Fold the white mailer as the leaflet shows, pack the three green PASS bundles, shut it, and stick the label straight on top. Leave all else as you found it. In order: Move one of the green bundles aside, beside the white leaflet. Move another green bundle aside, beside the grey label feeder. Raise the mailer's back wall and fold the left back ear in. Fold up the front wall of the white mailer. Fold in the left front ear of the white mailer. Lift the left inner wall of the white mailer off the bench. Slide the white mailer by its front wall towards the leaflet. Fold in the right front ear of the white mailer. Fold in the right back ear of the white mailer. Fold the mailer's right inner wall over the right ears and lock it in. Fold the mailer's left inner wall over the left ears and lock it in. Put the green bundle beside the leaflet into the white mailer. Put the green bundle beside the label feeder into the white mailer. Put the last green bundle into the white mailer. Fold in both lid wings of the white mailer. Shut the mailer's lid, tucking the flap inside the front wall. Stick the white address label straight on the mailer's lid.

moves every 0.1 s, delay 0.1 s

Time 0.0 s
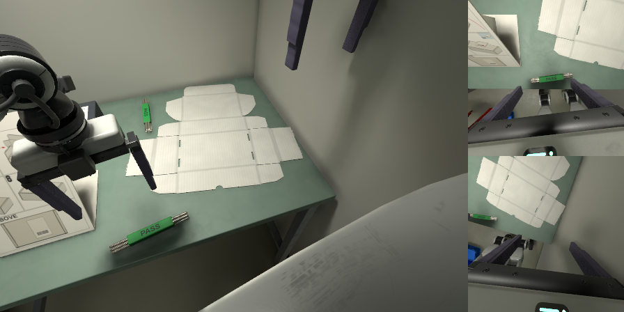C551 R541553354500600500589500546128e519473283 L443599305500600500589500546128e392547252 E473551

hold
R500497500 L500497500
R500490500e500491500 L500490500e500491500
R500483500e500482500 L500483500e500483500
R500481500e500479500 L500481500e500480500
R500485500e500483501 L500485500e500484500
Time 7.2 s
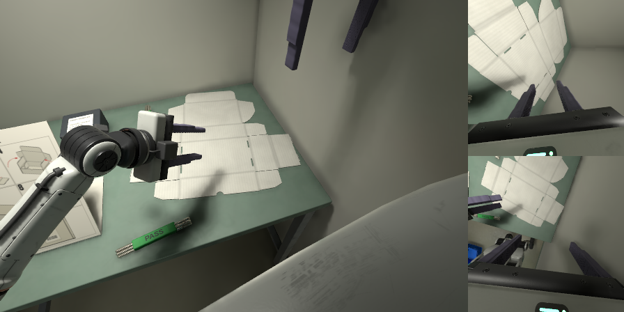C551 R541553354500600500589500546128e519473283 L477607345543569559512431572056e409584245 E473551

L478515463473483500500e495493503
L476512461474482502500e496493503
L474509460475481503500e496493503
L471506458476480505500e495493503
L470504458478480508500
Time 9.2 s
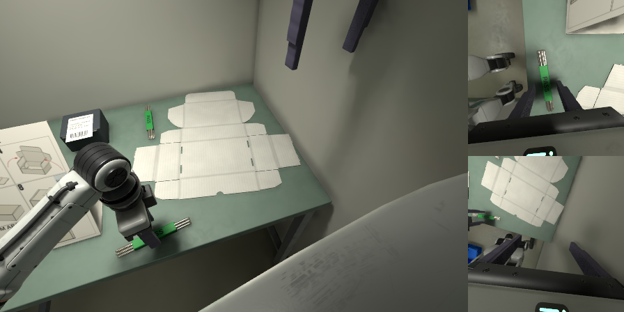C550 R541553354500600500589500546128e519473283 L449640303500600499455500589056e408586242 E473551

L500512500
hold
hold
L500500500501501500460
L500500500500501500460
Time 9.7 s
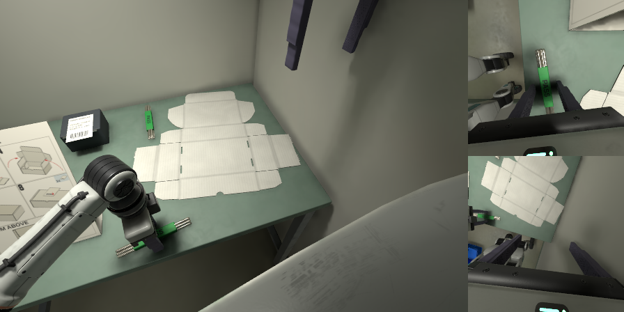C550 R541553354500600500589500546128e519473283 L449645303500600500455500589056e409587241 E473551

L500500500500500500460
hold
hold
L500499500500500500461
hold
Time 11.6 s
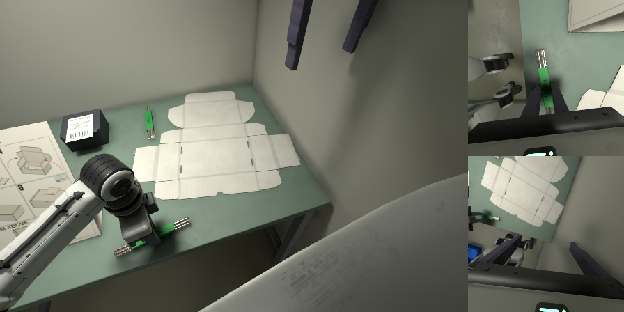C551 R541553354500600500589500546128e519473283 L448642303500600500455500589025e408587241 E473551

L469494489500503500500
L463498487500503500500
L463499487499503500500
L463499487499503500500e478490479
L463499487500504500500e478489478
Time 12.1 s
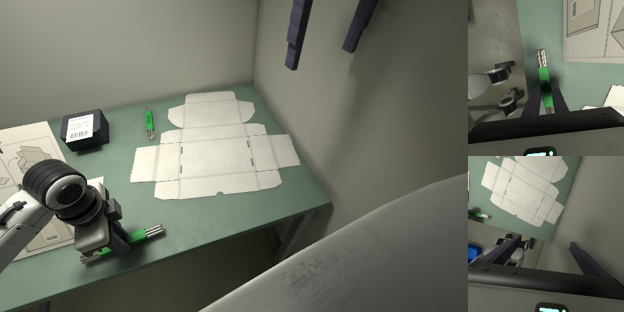C551 R541553354500600500589500546128e519473283 L431640296500600500460500592025e398584232 E473551

L463499487500504500500e481490478
L463499487500503501500e483490478
L463499487500503501500
L464499488500503500500
L470502489499502500500
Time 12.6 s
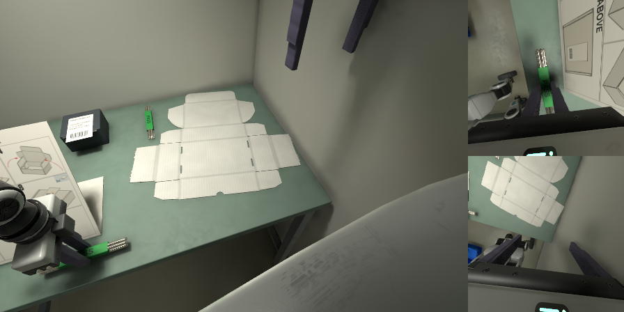C551 R541553354500600500589500546128e519473283 L408640289500600500467500594025e386577217 E473551

L478505492499502501500
L488508496500501501500
L495509499
L499506500
L501503500500500500510
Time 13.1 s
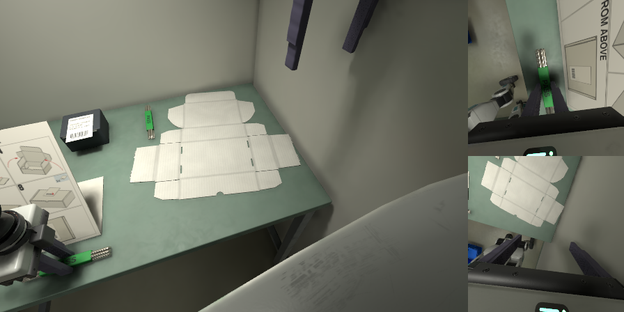C551 R541553354500600500589500546128e519473283 L402644287500600500469500595025e385577214 E473551

L501500500500500500504
L500499500500500500518
hold
hold
hold
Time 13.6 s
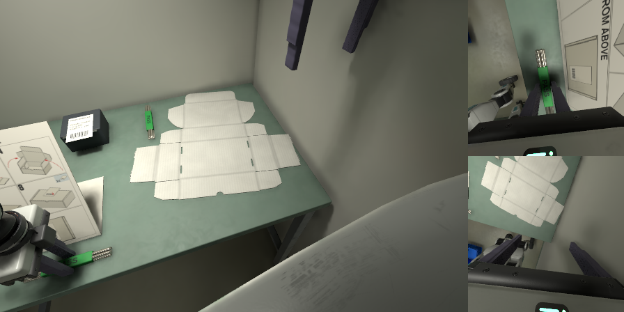C550 R541553354500600500589500546128e519473283 L402644287500600500469500595029e385577214 E473551

hold
hold
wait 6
L500501500
hold
hold
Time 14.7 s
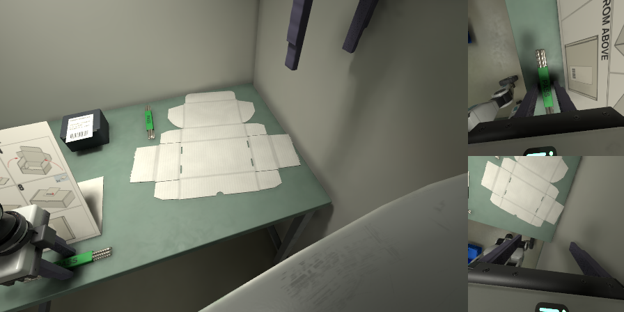C551 R541553354500600500589500546128e519473283 L402644287500600500469500595043e385577214 E473551

hold
L500482501500501500500
L498464503501503501500
L492456509503508505500
L486455515504514508504
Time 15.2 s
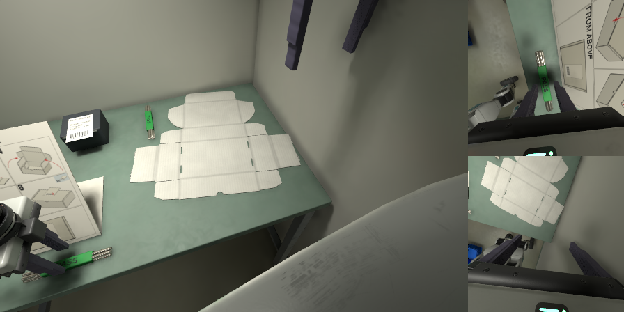C550 R541553354500600500589500546128e519473283 L400632288496600502475497597043e383573215 E473551

L483453520505518510500e491478513
L482452522505520511506e491475513
L482452522505521512500e494478512
L482452523506520512503e495480510
L482452524506520511500e495479509
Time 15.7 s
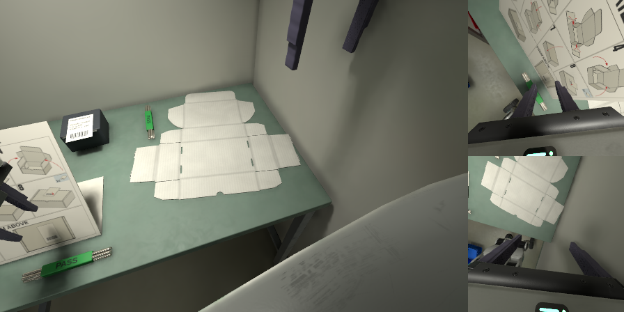C550 R541553354500600500589500546128e519473283 L391608299481597515510486599052e379563220 E473551

L482452524506520511500e495479507
L483452524506520512500e495479504
L483452523506521512504
L483454522505520511500
L485458520505517510500
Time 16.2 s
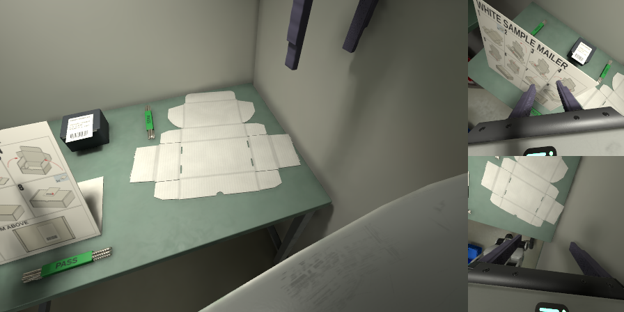C550 R541553354500600500589500546128e519473283 L382581312470589536550483585056e377552224 E473551

L491473514504511507500
L496488506502505503500
hold
hold
hold
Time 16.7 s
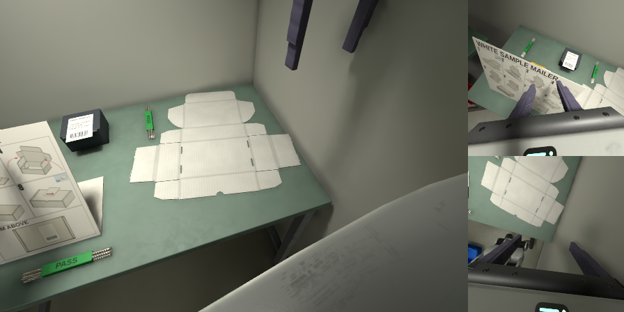C551 R541553354500600500589500546128e519473283 L379571317469584544563484576056e376547224 E473551

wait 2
R499499501
R498497504
R496494508500500501500
R494490511501501502500e498505507
R492487514501501502500e496507510
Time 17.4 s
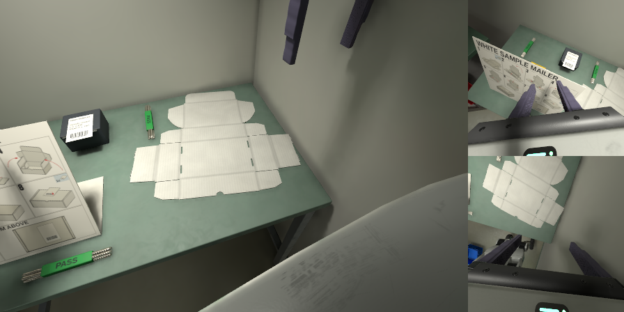C550 R540550356499600500589501545128e519473284 L379571317469584544563484576056e376547224 E473551

R488486518501501502500e496509513
R484486522501503503500e496512516
R480488526502505503500e494516519
R474494531503507503500e492521522
R467502535503510504500e489528526
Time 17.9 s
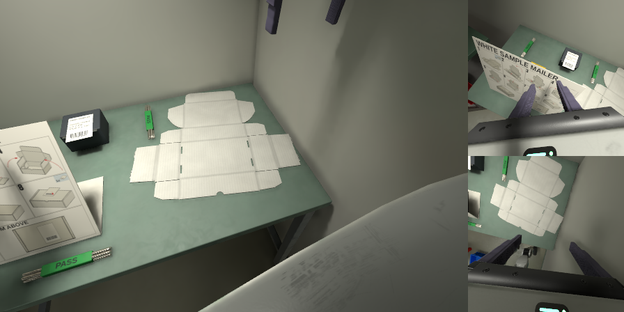C550 R530543370494600504592504538128e516482295 L379571317469584544563484576056e376547224 E473551

R461512535502512504500e487534527
R456523533501512504500e487538526
R451532528500511504500e487542523
R448541520498510504500e488544520
R445549510495509504500e490546517
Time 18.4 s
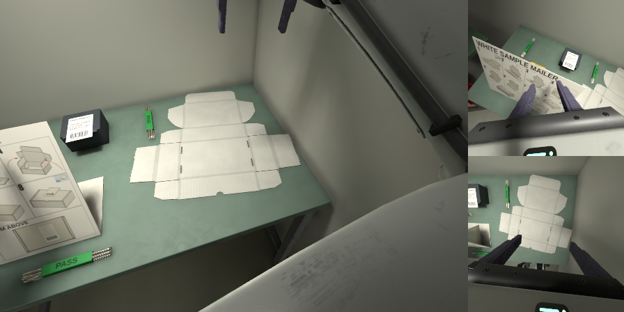C551 R508555385489599506598509519128e511499306 L379571317469584544563484576056e376547224 E473551

R444556499493508503500e490548514
R445561488491507502500e491548510
R448564477488505502500e495545506
R453565466486504501500e497543505
R459564459485504500500e496541501
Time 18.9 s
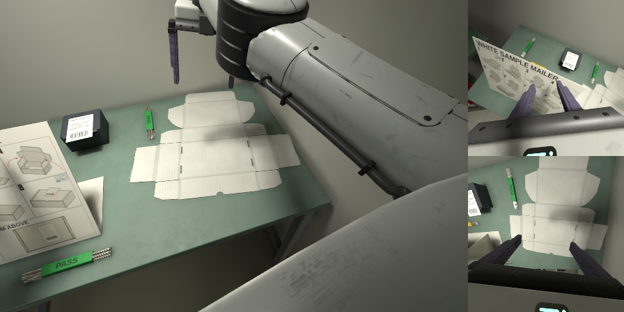C550 R478588379486598488599514504128e507525314 L379571317469584544563484576056e376547224 E473551

R466560453485504499500e497539499
R474553451485503498500e498535497
R481546452485502498500e501529496
R486537458487502498500e502524497
R490527465490502498500e501518498
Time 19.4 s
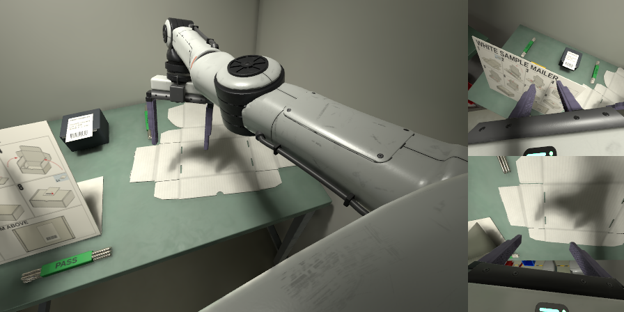C551 R463617353489592462599510495128e506545313 L379571317469584544563484576056e376547224 E473551

R494519473492501498500e502514497
R497512484495500499500e502508498
R499505494e501503499
hold
hold
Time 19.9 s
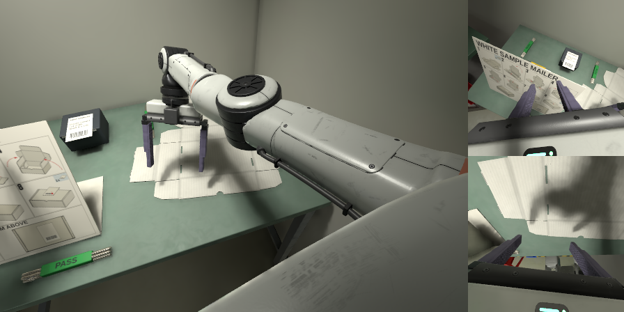C551 R461625343491588453600507493128e506551312 L379571317469584544563484576056e376547224 E473551

hold
hold
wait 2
R501501502500501500500
R504502504501502499500
R506504507502503499500
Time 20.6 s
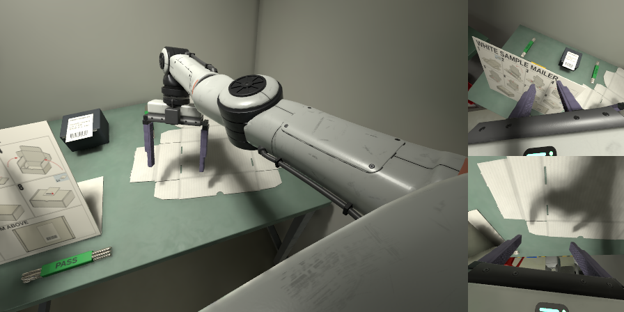C550 R461625344490588453599507492128e507551313 L379571317469584544563484576056e376547224 E473551

R508505510502504498500 L500500500
R511507515503506498500
R514508519504507498500e504507502
R515507521505508498500e505510502
R518507525506508497500e506509500
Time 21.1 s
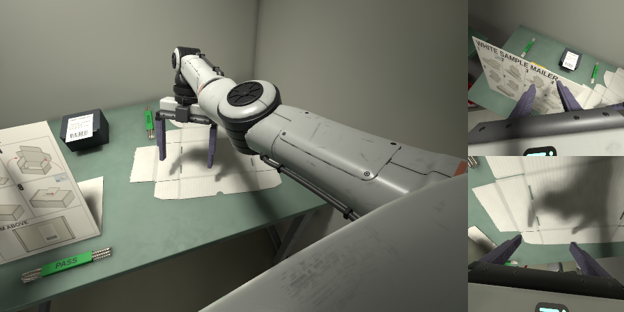C551 R467629351489591459598504482128e507554312 L379571317469584544563484576056e376547224 E473551

R518506528507509498500e504509500
R519504531509509498500e503510500
R519501533510508498500e505510499
R517498534512508499500e504513499
R515495535513507499500e505514497
